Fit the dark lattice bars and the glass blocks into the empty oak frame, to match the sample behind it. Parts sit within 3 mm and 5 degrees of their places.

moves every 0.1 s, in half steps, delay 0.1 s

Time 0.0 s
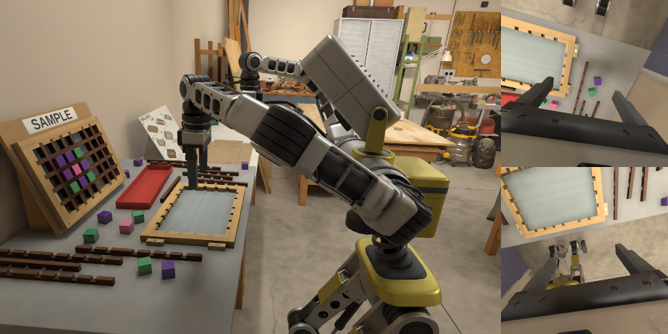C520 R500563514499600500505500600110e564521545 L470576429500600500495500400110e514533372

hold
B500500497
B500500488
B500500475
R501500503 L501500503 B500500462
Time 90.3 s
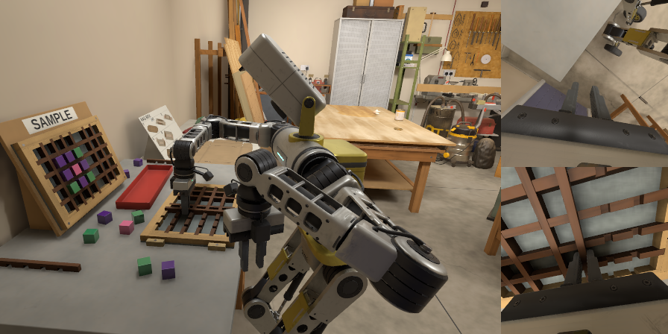C520 R450631483499600498493498400011e463573556 L504605383500600500593500537023e559575343

R501514503
R501510503
R501508503
hold
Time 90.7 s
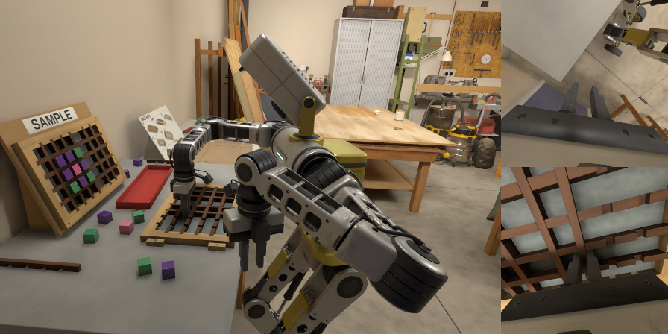C520 R450633483499600500493500400011e463574555 L504605383500600500593500537023e559575343

hold
R500500500500500500500
hold
hold
hold
R500500500500500500512
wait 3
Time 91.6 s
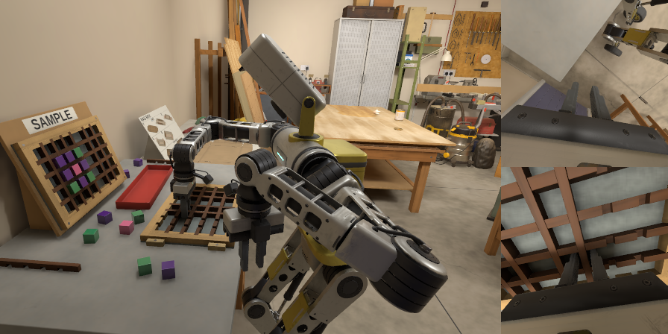C520 R450633483499600500493500400023e463574555 L504605383500600500593500537023e559575343

R500494500
R500480500
R499462506500504500500
R495442518500512500500
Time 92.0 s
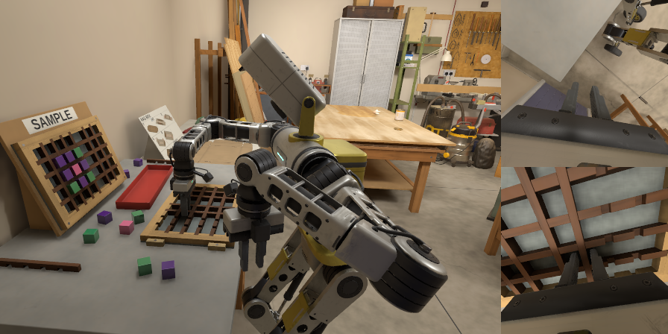C520 R450630484499600500493499400023e463573555 L504605383500600500593500537023e559575343

R491442538500526500500
R484466570500548500500
R476490598500566500500
R470500613500578500500e554496582
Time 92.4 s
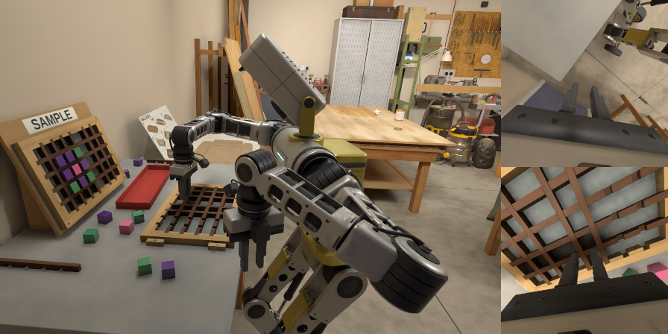C520 R446621498499600499461499408023e469570567 L504605383500600501593500537023e559575343

R469500619501584498500
R470500622501586498500
R470500622502584501500
R468500623502584501500
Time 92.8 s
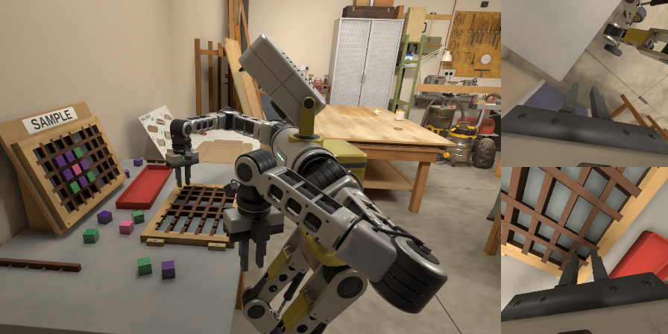C520 R440621520500600500418500442023e479570579 L504605383500600501593500537023e559575343

R469500621502584501500
R469500621500584500500
R470500622500584500500e543500529
R470500622503584499500e533496519
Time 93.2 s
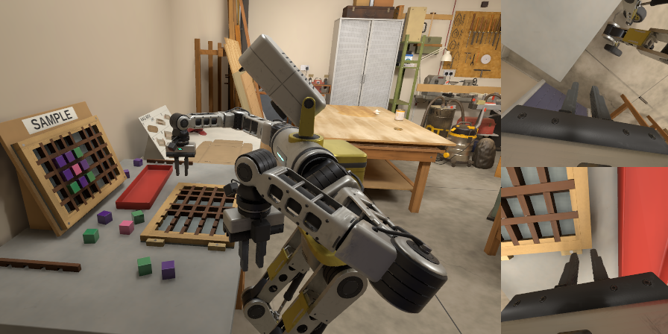C520 R434621546499600500400499501023e491571589 L504605383500600500593500537023e559575343

R469502621503584499500e522500514
R469500621499584502500e518502509
R469500621495586504500e518500509
R467500620493586510500e514500507
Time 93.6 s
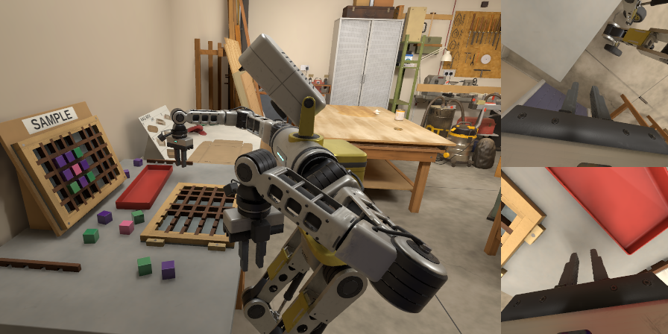C520 R426621576499600499425500566023e497571593 L504605383500600500593500537023e559575343

R463500618492584516500
R462500620492584520500
R462502616492580523500
R465510606495570522500
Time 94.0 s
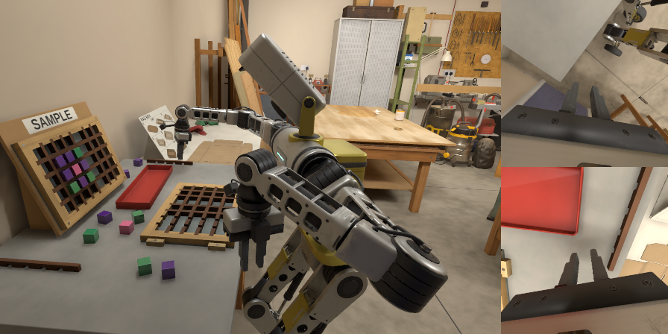C520 R419621601484599496478500598023e499572594 L504605383500600500593500537023e559575343

R473516583500556518500
R482516552501534512500
R490510524502516505500
R495506506503506504500
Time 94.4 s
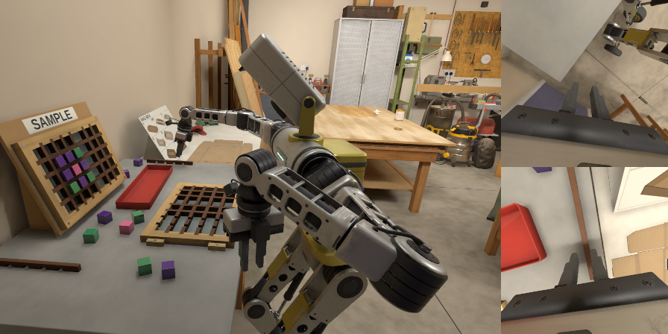C520 R415624614476597501506501600023e498573593 L504605383500600500593500537023e559575343

R496504498
hold
hold
R498516499
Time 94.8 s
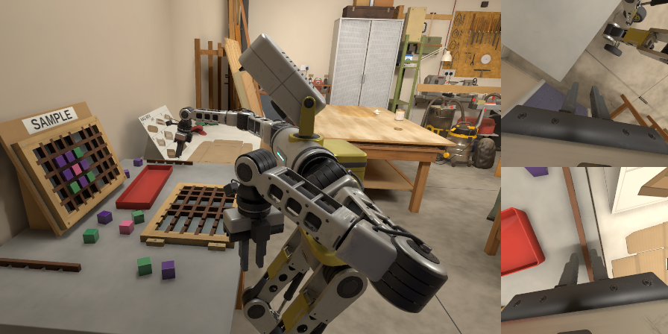C520 R415624614475597502508500600023e498573593 L504605383500600500593500537023e559575343

R497530501
R499538502
R500536500
R499526497
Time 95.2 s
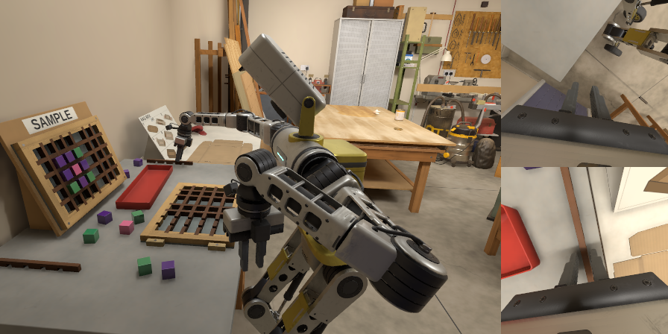C520 R414631614475597502508500600023e498575593 L504605383500600500593500537023e559575343

R498514499
R500506500
hold
hold
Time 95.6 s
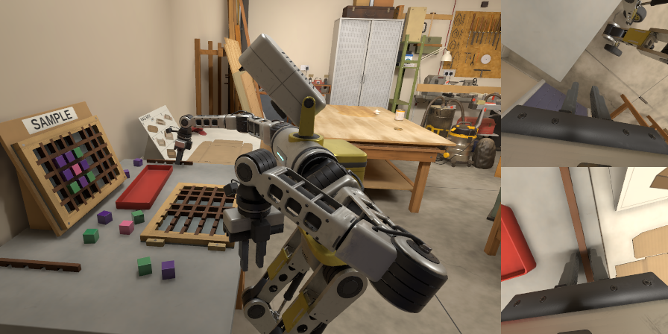C520 R414633614475597502507500600023e497575593 L504605383500600500593500537023e559575343

R500500500498498499477
hold
R500500500500500500500
hold
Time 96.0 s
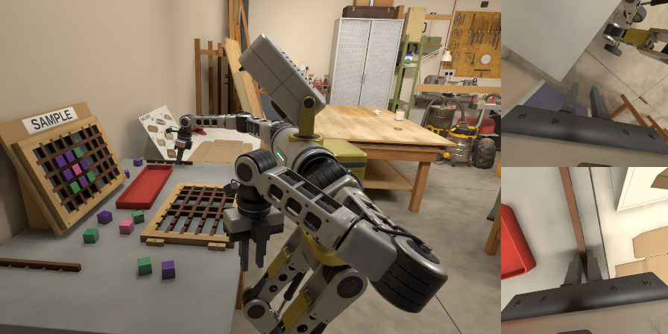C520 R414633614475597501507500600011e497575593 L504605383500600500593500537023e559575343

hold
hold
R500482500
R501462498
R505440487
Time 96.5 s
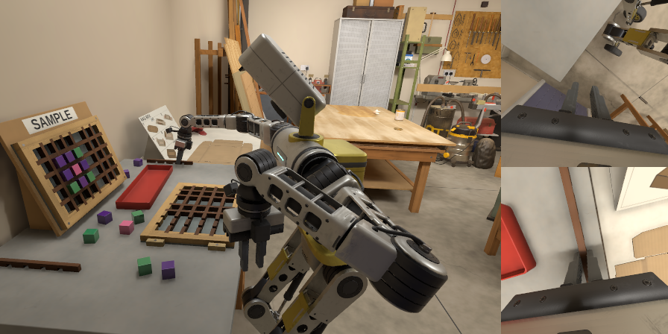C520 R414632614475597502507500600011e497575593 L504605383500600500593500537023e559575343

R511432470
R524452440
R535480412
R543496392
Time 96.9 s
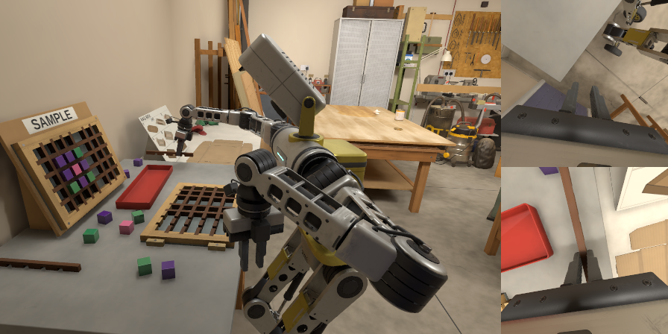C520 R417620607474597502507500600011e502573595 L504605383500600500593500537023e559575343

R547502380
R549502375498502499500
R549502375
R549502375
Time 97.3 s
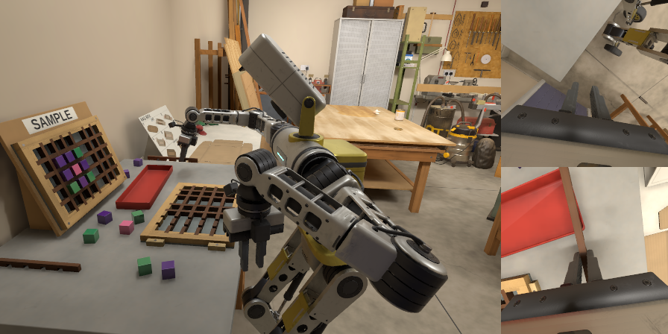C520 R426620583474597503508499600011e511573598 L504605383500600500593500537023e559575343

R549502376
R549500375498500499500e477494492
R548502374e464492488 Le500496500
R549502375e449492480 Le498500499
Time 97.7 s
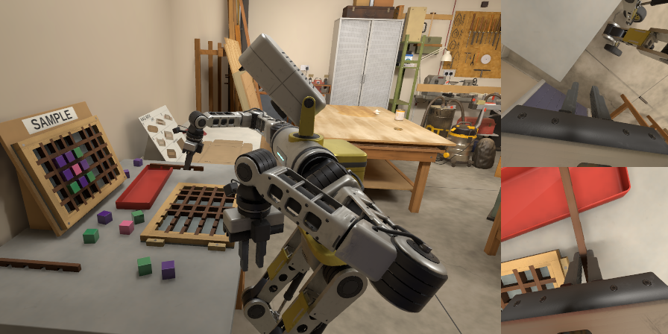C520 R437619557474597503508500600011e509572598 L504605383500600500593500537023e559575343

R549502376e438494472
R549500376500502500500e423490462
R547500376
R547500376498500499500
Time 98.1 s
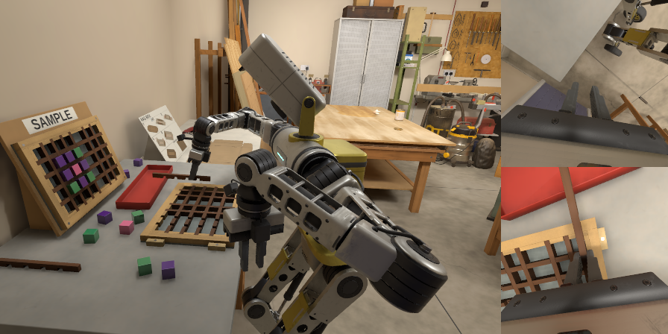C520 R449620527474597503509499600011e491570589 L504605383500600500593500537023e559575343

R549500376496500498500
R549500375494500499500
R548500374490498502500
R548500374488498501500e426492391
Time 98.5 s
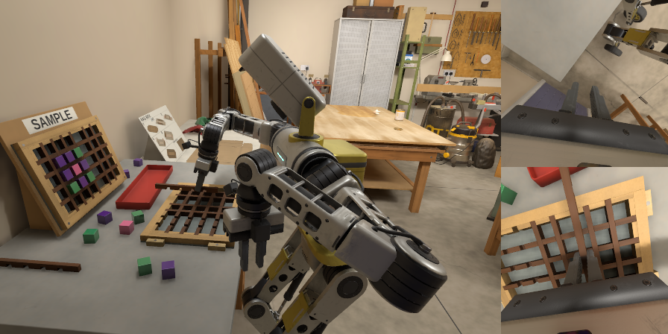C520 R459620500474597500509502600011e471569570 L504605383500600500593500537023e559575343

R548504378488498501500e437490386
R540516392488498501500
R533526411490498502500
R522526444493498501500
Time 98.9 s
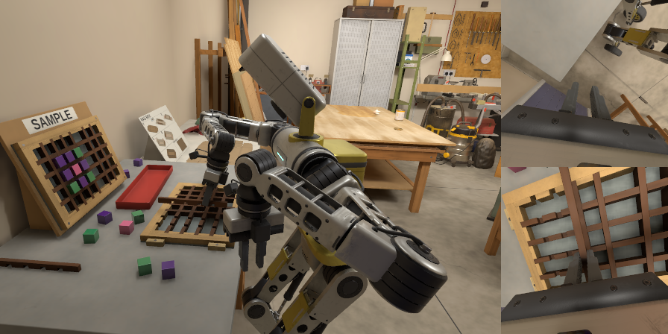C520 R468621478474596494508509599011e462568551 L504605383500600500593500537023e559575343

R509522473
R502514492
R501510498
hold
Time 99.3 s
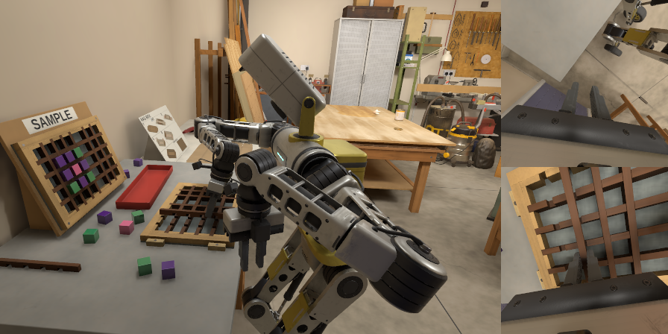C520 R471626471474596490507512599011e459571543 L504605383500600500593500537023e559575343

R500502500
hold
hold
R499504502
R499508502498500499500
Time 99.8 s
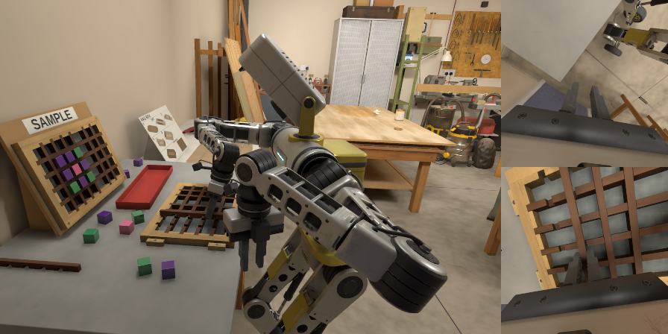C520 R471627470474596490507512599011e459572543 L504605383500600500593500537023e559575343

R502508501
R504506500
R504504500
R503502504
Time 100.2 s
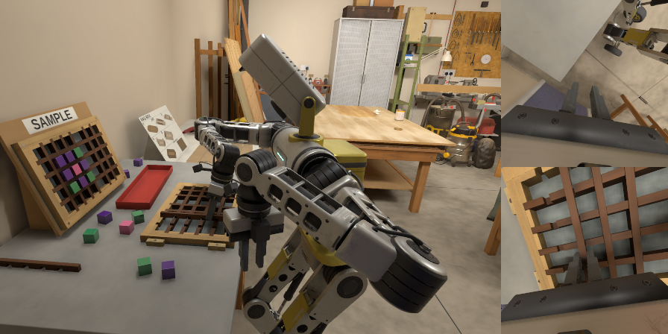C520 R471628471474596490507513599011e459573544 L504605383500600500593500537023e559575343

R502504505505500498500
R498506504514500498500
R496510503519500499500
R496512503516500499500
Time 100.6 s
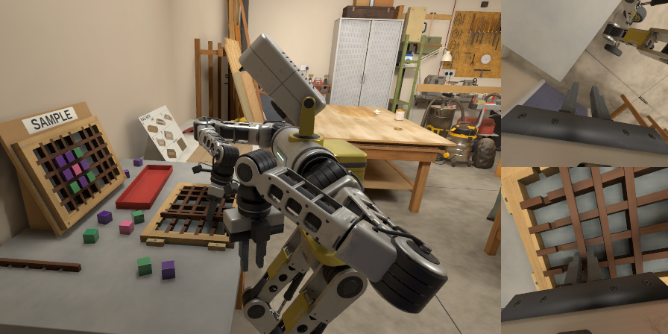C520 R471629471475597495507507600011e459573542 L504605383500600500593500537023e559575343

R498510504511500501500
R501510503
R501512503503500499500
R501512503
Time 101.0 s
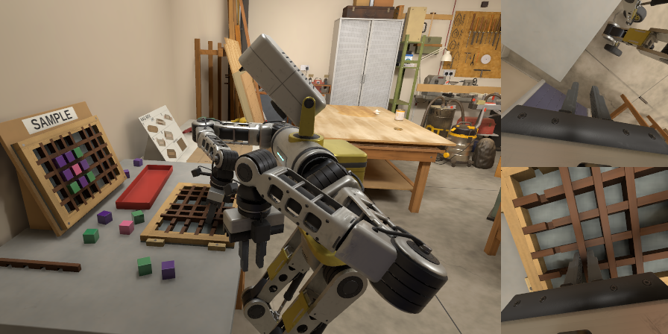C520 R471631471474597501507501600011e458573537 L504605383500600500593500537023e559575343

R499510502
hold
hold
R500500500500500500500
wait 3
R500500500500500500512
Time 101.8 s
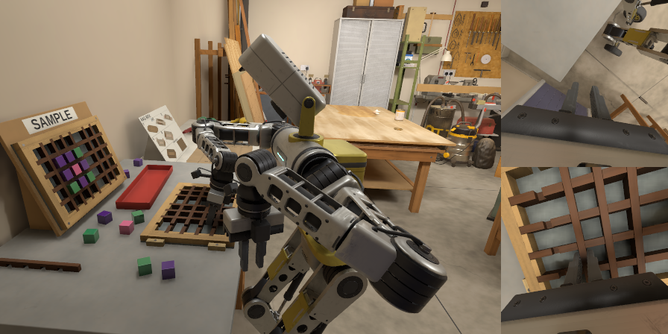C520 R471632471475597501507501600011e458574537 L504605383500600500593500537023e559575343

hold
hold
R500492500
R499480502
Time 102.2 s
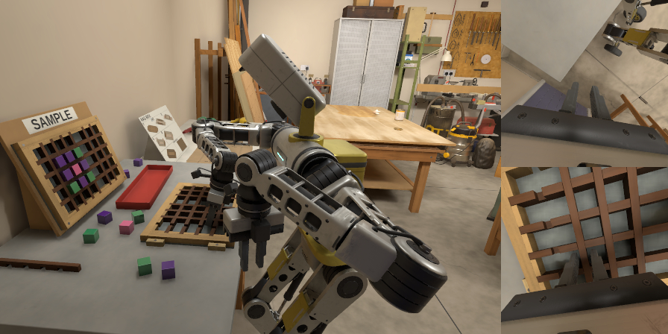C520 R471632471475597501507501600023e458574537 L504605383500600500593500537023e559575343

R496452507
R494422515502500496500
R490402536500500491500
R484400561498500486500
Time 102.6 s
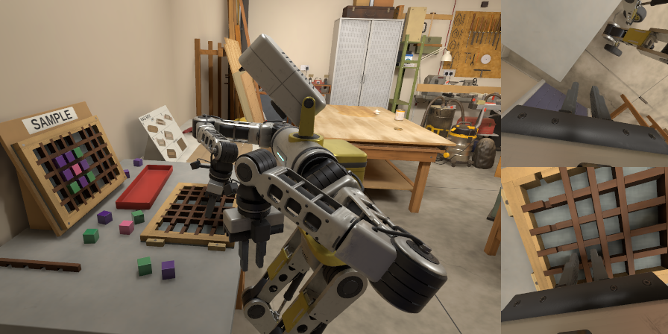C520 R471622472476597501507500600023e459569539 L504605383500600500593500537023e559575343

R482424587499500481500
R484456604500500478500
R493482613500500478500
R502494618499500479500
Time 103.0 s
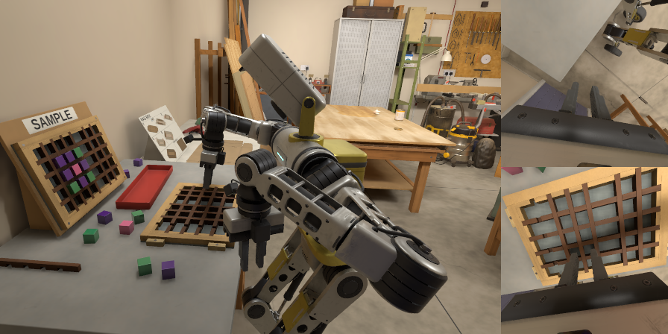C520 R467606489488599500507501600023e466564560 L504605383500600501593500537023e559575343

R510500620499500484500
R517502624501500489500
R525502626
R533502628
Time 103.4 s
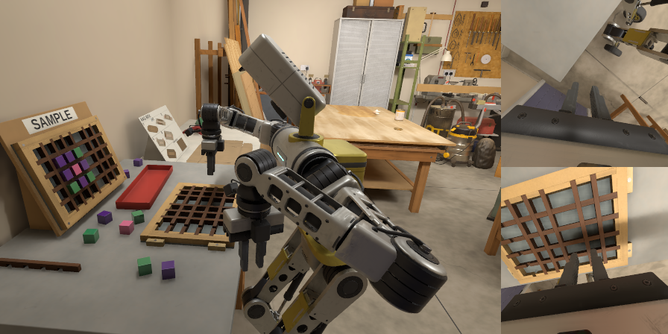C520 R469605515499600499507501600023e484568583 L504605383500600501593500537023e559575343

R538502621501500498500
R539502606
R530502577
R518500543
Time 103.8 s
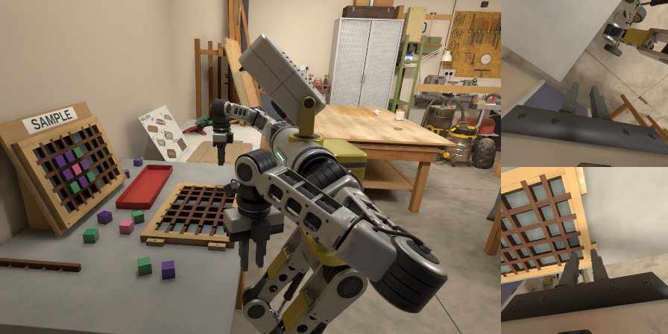C520 R476605540500600499507501600023e513571599 L504605383500600501593500537023e559575343

R508500520
hold
hold
hold
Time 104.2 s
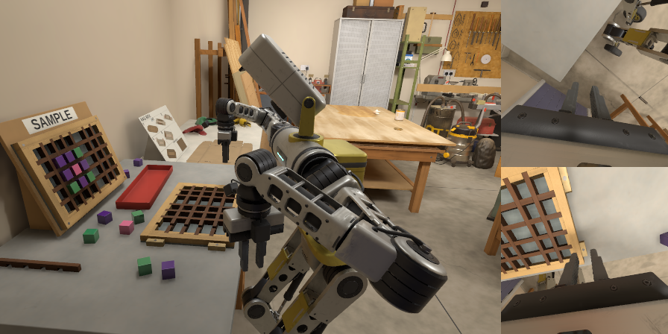C520 R479605546500600499507501600023e521571601 L504605383500600500593500537023e559575343

B500500499
B500500490
B500500476
B500500460
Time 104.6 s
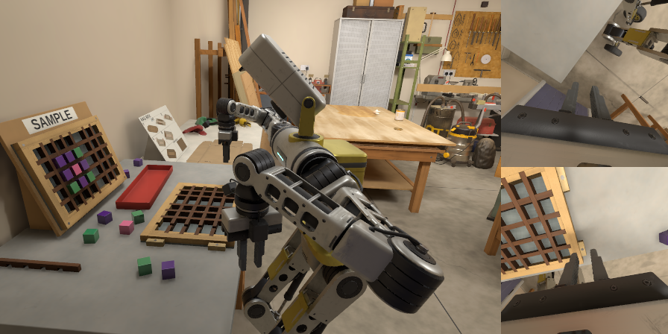C520 R480605547501600500509500600023e522571601 L502605384500600500594500535023e558575343

L499500502 B500500446
R502500501500502500500 B500500436
L499500502 B500500430
B500500429
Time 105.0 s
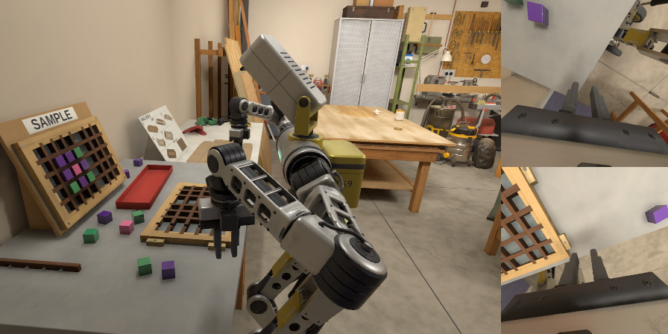C520 R495605560501600500528500596023e548571605 L486605395500600500599500517023e531575345

B500500432
B500500439
B500500449
B500500463
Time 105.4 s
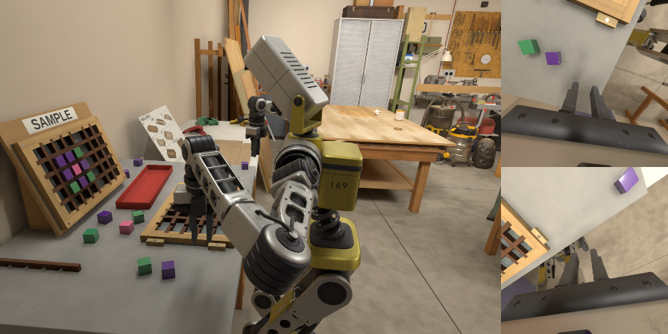C520 R512605569500600499546500589023e572571603 L473605409500600500600500498023e508575351

B500500479
R498500499 L499500497
R497500501500498500500
L501500498
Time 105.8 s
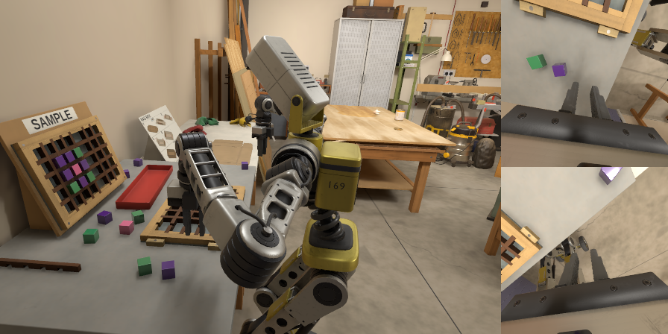C520 R516605570500600499549500587023e577571602 L470605412500600500600500495023e503575353

R500500500
hold
hold
L491502500500504500500
L478506500500512500500
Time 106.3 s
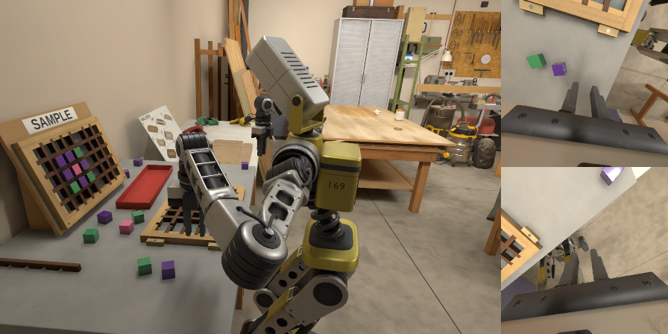C520 R515605570500600499548500588023e576571602 L471605412500600500600500495023e504575353

L448514500500526500500
L416520501500542500500
L389522501500556500500
L373524502500564500500
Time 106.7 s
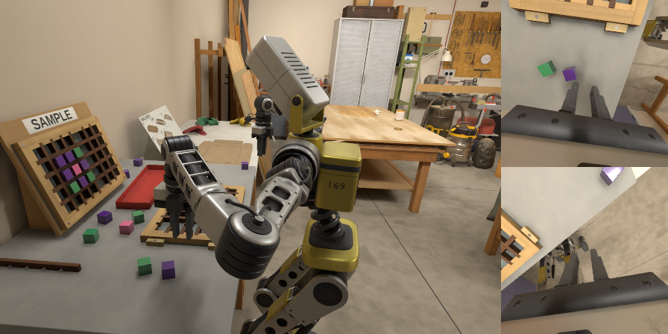C520 R515605570500600499548500588023e577571602 L460608412501600500597499477023e500570354

L365524500499568502500
L363524499500570504500
L362524500499570506500
L362524500495568509500
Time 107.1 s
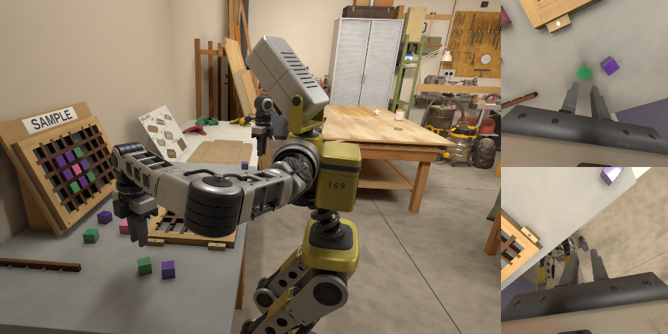C520 R515605570500600499548500588023e577571602 L432613412501600500575499434023e485559363

L360524500492568516500
L360524501491570522500e438496567
L361524502493568526500e447504563
L368522503495564527500
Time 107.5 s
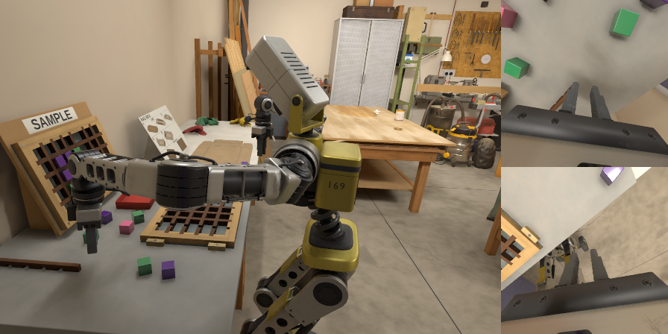C520 R515605570500600499548500588023e577571602 L403618412491600497534500406023e470556377

L394522501498550521500
L425520501499536515500
L461512502499520511500
L486508502
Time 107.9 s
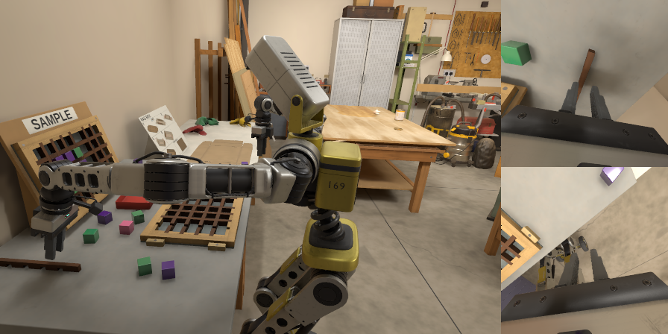C520 R515605570500600499548500588023e577571602 L381623412477597501497500400023e461561388

L496504500
L498504499
hold
hold
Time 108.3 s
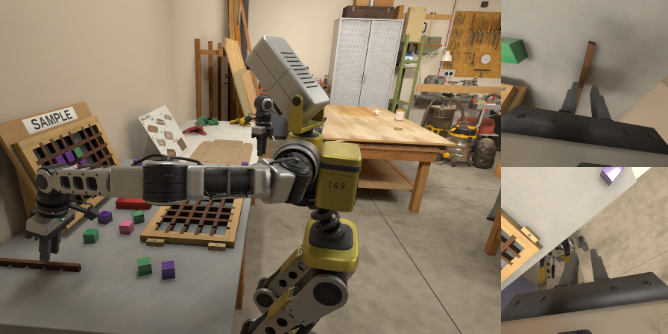C520 R515605570500600499548500588023e577571602 L379625412474597501494500400023e461562389

hold
L499514502
L498528504
L499538502
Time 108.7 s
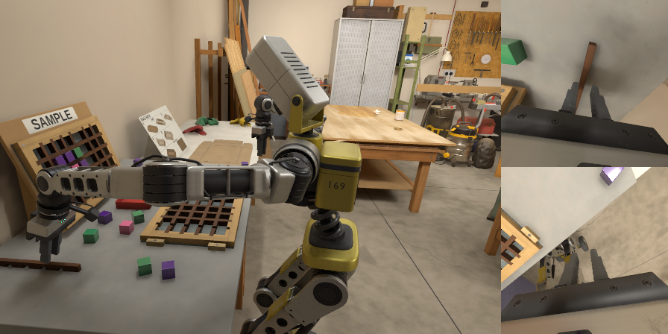C520 R515605570500600499548500588023e577571602 L379626413474597501494500400023e461562389

L500536500502500501500
L500526500
L500514500
hold
